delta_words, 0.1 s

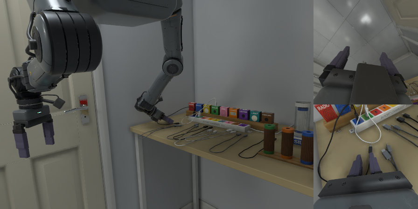R 62 354 1347, 78 58 23, 29 0 -96, 24. L -378 232 660, 0 100 0, 24 0 97, 94. Base. Camera 375, -1 18 98, 100 6 0

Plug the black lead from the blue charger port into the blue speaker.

R right 0 B500500500
